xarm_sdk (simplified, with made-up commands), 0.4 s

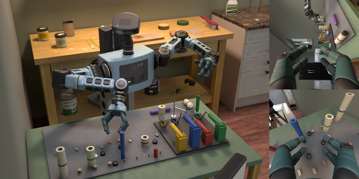R 531 -364 113, 58 -54 -61, -69 -72 -2, 46, tips 18 -31 131, 19 31 131, -19 31 131, -19 -31 131. L 363 309 177, 49 -87 -1, -2 0 -100, 34, tips 18 26 131, 19 -25 130, -19 -25 131, -19 25 131. Base. Camera 1610 -910 950, -76 46 -46, 53 85 -1
right.set_servo_cartesian([531.1, -364.4, 113.0, -177.7, -52.6, -45.6])
right.set_gripper_position(346)
right.move_thumb(18.5, -30.8, 131.1)
right.move_index(18.6, 30.9, 130.6)
right.move_middle(-18.6, 30.9, 130.6)
right.move_ring(-18.6, -31.0, 131.3)
left.set_servo_cartesian([363.1, 309.3, 177.1, -90.5, -0.8, -150.4])
left.set_gripper_position(262)
left.move_thumb(18.4, 25.8, 130.6)
left.move_index(18.6, -24.9, 130.4)
left.move_middle(-18.6, -25.3, 130.7)
left.move_ring(-18.6, 25.4, 130.6)
base.move(0.0, 0.0, 0.0)

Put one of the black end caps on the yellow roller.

right.set_servo_cartesian([542.1, -434.6, 69.2, -180.5, -48.3, -52.1])
right.set_gripper_position(350)
right.move_thumb(18.5, -30.8, 131.2)
right.move_index(18.6, 31.3, 130.6)
right.move_middle(-18.6, 32.0, 130.7)
right.move_ring(-18.6, -30.9, 131.4)
left.set_servo_cartesian([363.2, 309.2, 177.1, -90.5, -0.8, -150.4])
left.set_gripper_position(268)
left.move_thumb(18.4, 25.9, 130.6)
left.move_index(18.6, -25.0, 130.4)
left.move_middle(-18.6, -25.4, 130.7)
left.move_ring(-18.6, 25.5, 130.5)
